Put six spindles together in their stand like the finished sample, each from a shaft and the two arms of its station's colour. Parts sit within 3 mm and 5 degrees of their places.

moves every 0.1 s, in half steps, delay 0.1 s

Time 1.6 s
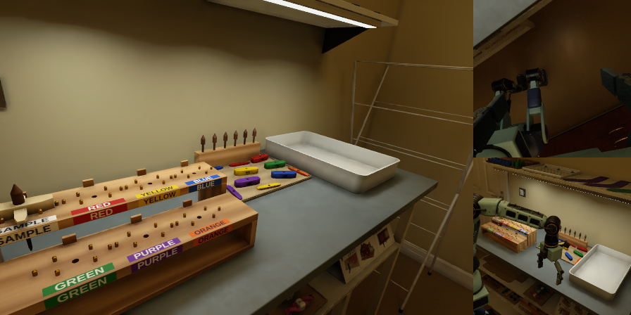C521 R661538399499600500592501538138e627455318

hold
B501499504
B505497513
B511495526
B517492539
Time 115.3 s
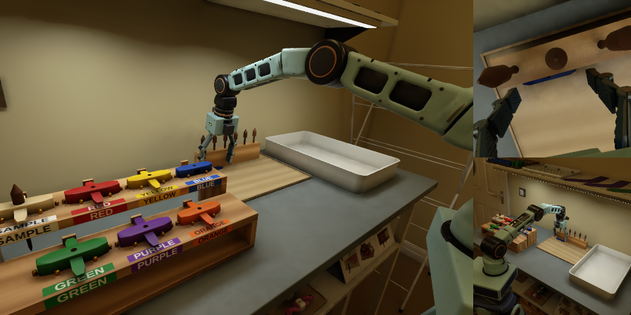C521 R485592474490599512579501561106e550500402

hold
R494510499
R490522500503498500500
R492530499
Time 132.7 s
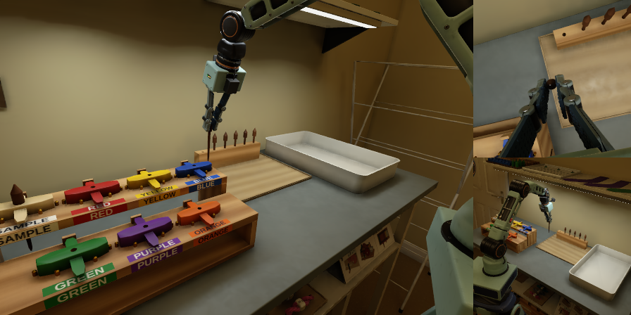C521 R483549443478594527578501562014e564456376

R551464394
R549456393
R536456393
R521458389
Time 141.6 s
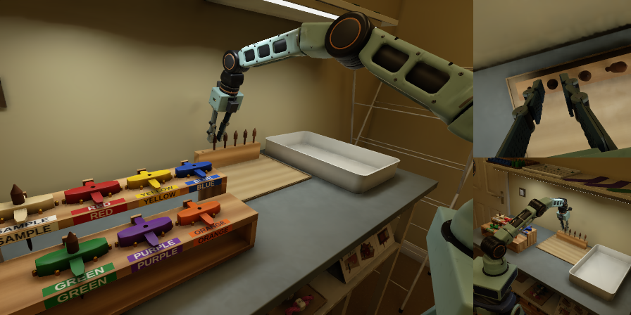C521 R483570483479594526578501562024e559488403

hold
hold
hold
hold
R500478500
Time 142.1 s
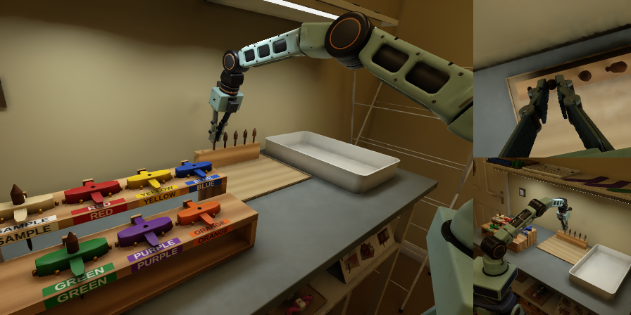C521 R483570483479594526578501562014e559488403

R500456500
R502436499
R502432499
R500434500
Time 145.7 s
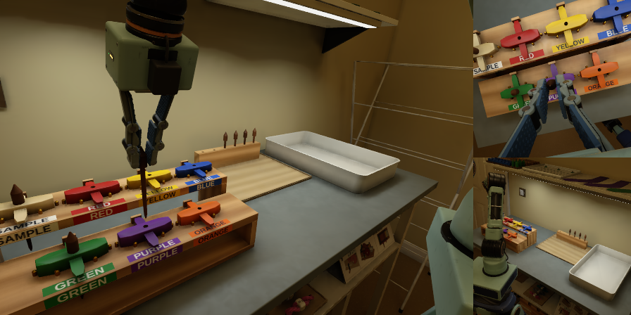C521 R464540349479594526578500562014e561446344

R500536500
R499538498
R500542500501500502500
R501554502
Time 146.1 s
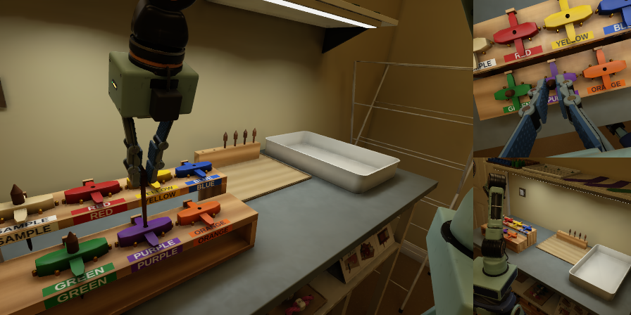C521 R464547349478594525578501563014e559448345

R502564499
R499568498
R499562498e474518509
R499544498
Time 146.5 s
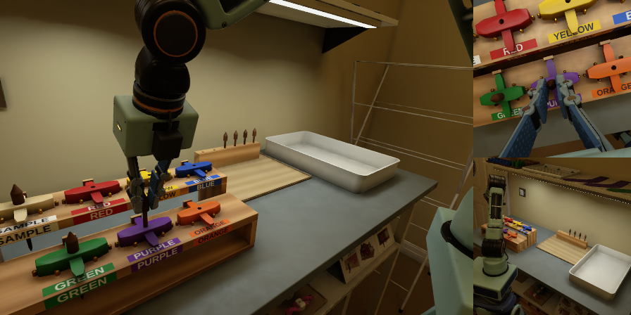C521 R464562349478594525578501563014e554451345

R500528500
R502512499
hold
hold
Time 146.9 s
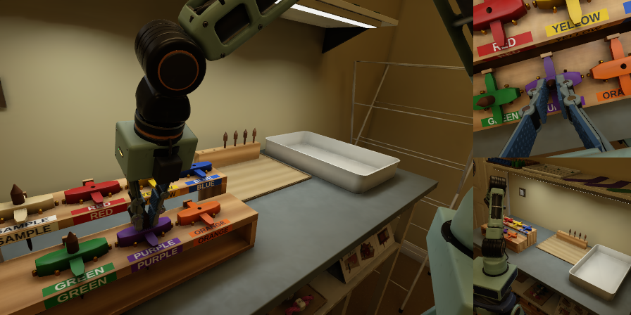C521 R464569349478594526578501563014e551453346

R500502500499500498513
hold
hold
hold
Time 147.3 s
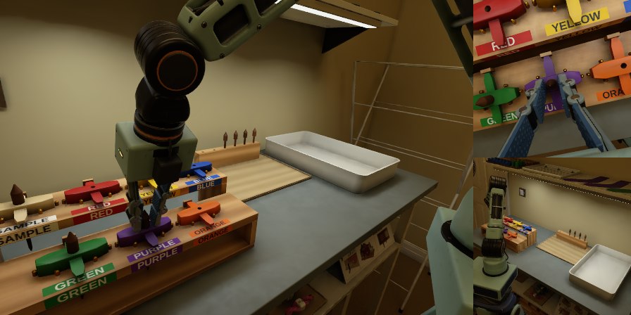C521 R464569349478594525578501563027e551453346

R500494500
R500470500
R501446502
R503438508
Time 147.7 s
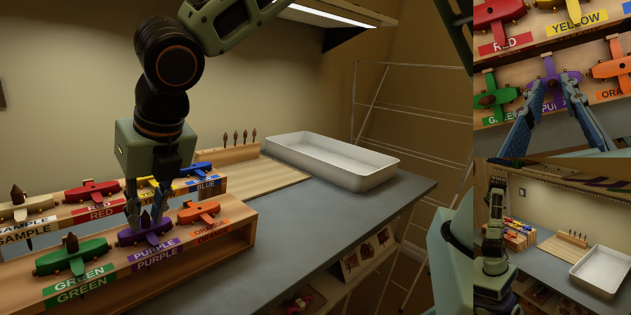C521 R464568349478594525578501563028e552452346

R504442522500502500504
R511454556500506500500
R518468593501510502500
R524480618501514502500
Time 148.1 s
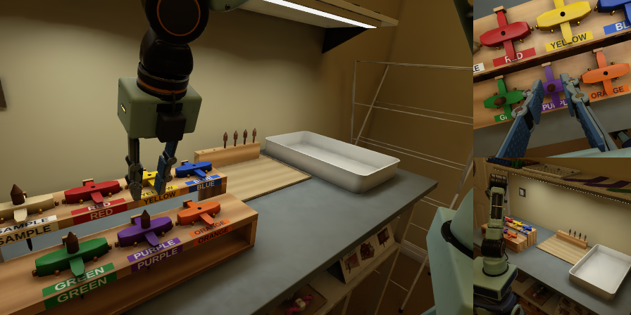C521 R465554355478594525579502561032e559448347

R526490624503514500500
R527496629503514500500
R526500624502514499500
R525502627503514500500e506510543
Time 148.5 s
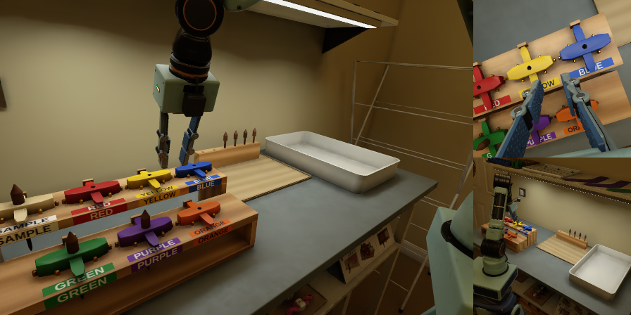C521 R470551382480594529585502553032e563447354

R524504626503512500500e506512545
R527506629503514500500e501514546
R524504626503514500500
R526506624503514500500
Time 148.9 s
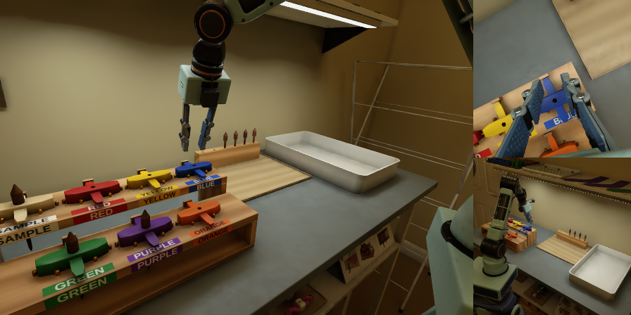C521 R476552410483593532590501544032e564449363

R526506624503514500500
R526504624503512500500
R525504627503512500500
R527506629504514502500
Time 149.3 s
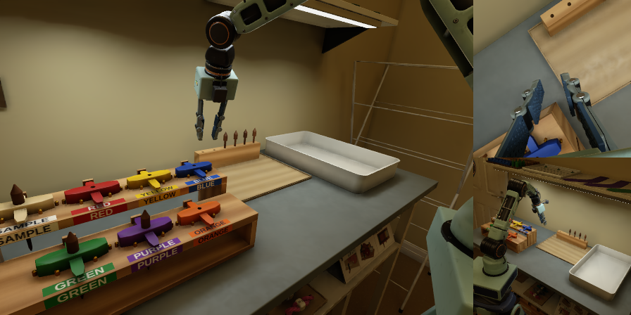C521 R481553438487593534594501534032e563455374

R526508624504514502500
R525508627503514500500
R525510623503514500500e491566563
R523514614503512500500
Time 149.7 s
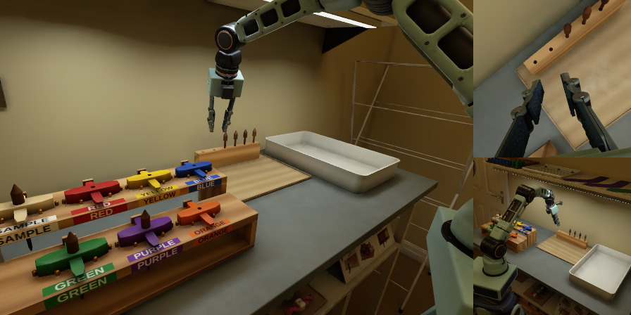C521 R487555466490593536597501524032e560466387

R520516599504510502500
R512520575506508501500
R507520547504506499500
R504512522
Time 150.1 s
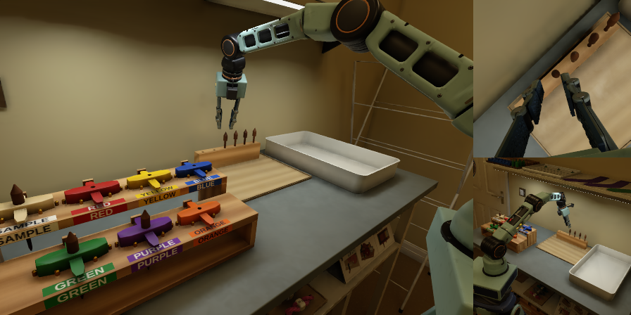C521 R492559487493592538599501516032e558482398

hold
hold
hold
R500520500
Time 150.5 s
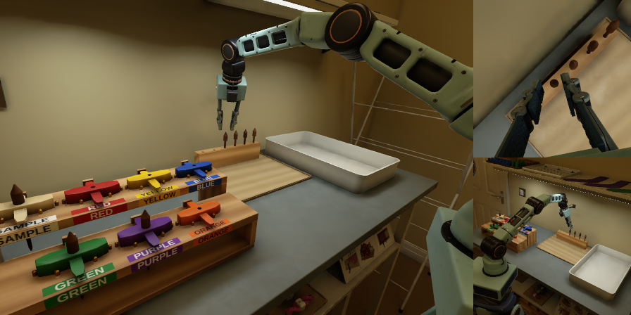C521 R492560490494592539599500515032e557484399

R501540502
R501550502
R500542500
R499524498
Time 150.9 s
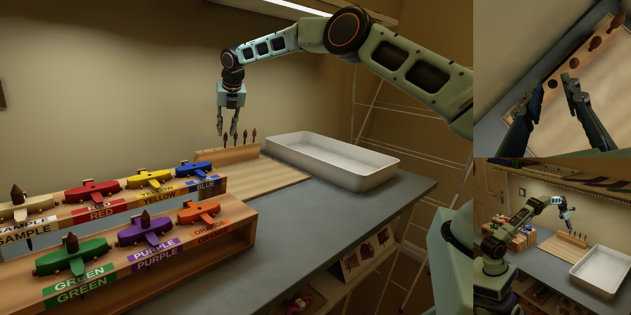C521 R493567491494592539599500515032e556486400

hold
R500500500
R500500500498500501468
hold
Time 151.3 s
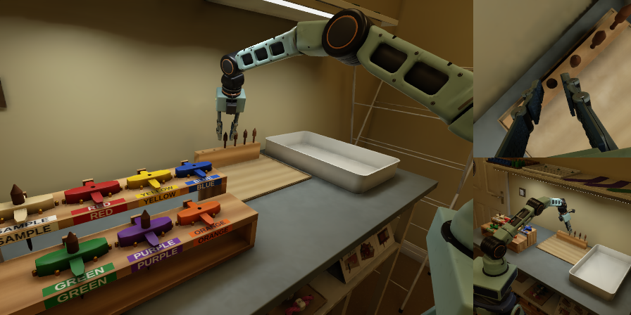C521 R492570490494592539599500515032e556487400

R500500500500500500500
hold
hold
hold
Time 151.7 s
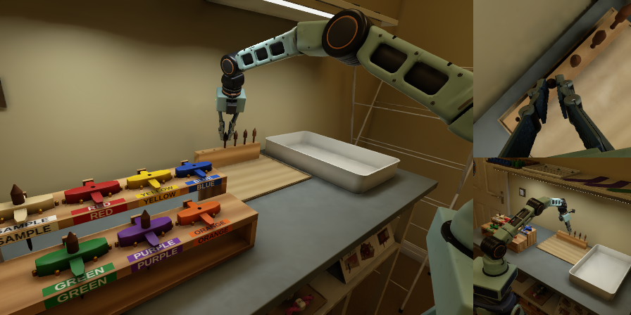C521 R492570490494592539599500515015e556487400

hold
hold
R500478500
R500456500
R500436500
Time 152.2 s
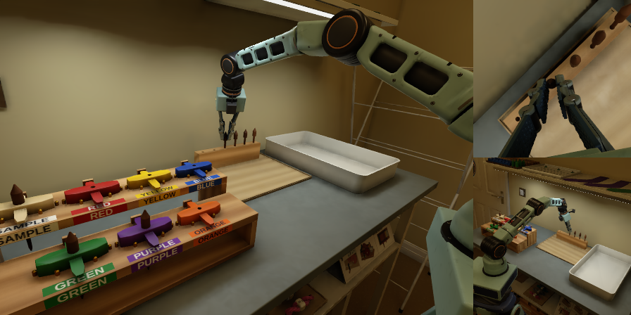C521 R493570490494592539599500515014e556486400

R500432500
R499436498
R501446494
R502468476
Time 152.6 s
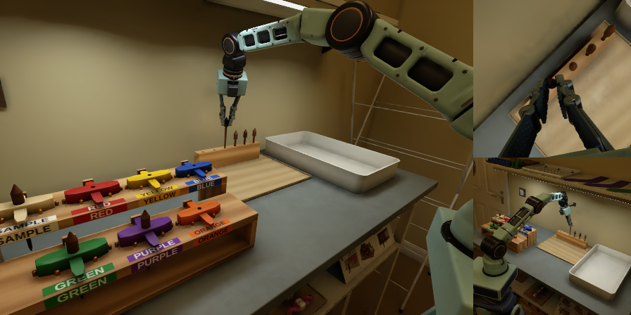C521 R492555490494592539599500515014e557483399

R504488450
R505498418
R506500392e528412440
R506498379e529420434
